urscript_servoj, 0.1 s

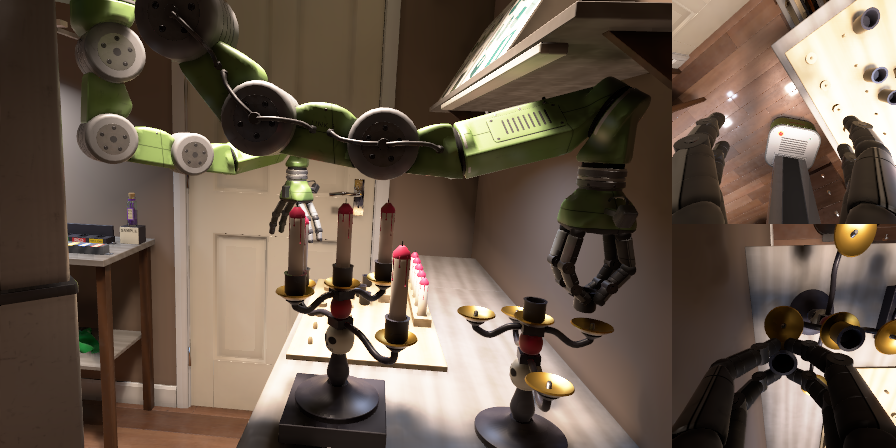R joints 45 40 29 38 51 -136 -129, 497 -609 1022, 1 0 -100, -71 71 -1, 3, tips 19 -10 145, 18 8 146, -18 9 145, -18 -10 146. L joints -2 -4 72 35 132 131 -125, 546 180 966, 0 0 -100, 17 -99 0, 126, tips 18 74 147, 18 -74 147, -18 -74 147, -18 74 147. Torso joints 789. Base. Camera -201 -861 1217, 64 75 -17, 76 -65 4
servoj([0.7825, 0.7021, 0.5056, 0.6624, 0.8916, -2.3667, -2.2537]) # right
rq_move(250) # right
set_thumb([0.019, -0.010, 0.145]) # right
set_index([0.018, 0.008, 0.146]) # right
set_middle([-0.018, 0.009, 0.145]) # right
set_ring([-0.018, -0.010, 0.146]) # right
servoj([-0.0361, -0.0647, 1.2652, 0.6132, 2.3123, 2.2806, -2.1899]) # left
rq_move(0) # left
set_thumb([0.018, 0.074, 0.147]) # left
set_index([0.018, -0.074, 0.147]) # left
set_middle([-0.018, -0.074, 0.147]) # left
set_ring([-0.018, 0.074, 0.147]) # left
set_torso([0.789])
set_base([0.000, 0.000, 0.0000])

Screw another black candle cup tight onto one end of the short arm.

servoj([0.8115, 0.7019, 0.5041, 0.6656, 0.8938, -2.3693, -2.2803]) # right
rq_move(255) # right
set_thumb([0.019, -0.008, 0.144]) # right
set_index([0.018, 0.004, 0.144]) # right
set_middle([-0.018, 0.005, 0.144]) # right
set_ring([-0.018, -0.004, 0.144]) # right
servoj([-0.0364, -0.0659, 1.2661, 0.6138, 2.3119, 2.2810, -2.1899]) # left
set_base([0.000, 0.000, -0.0002])
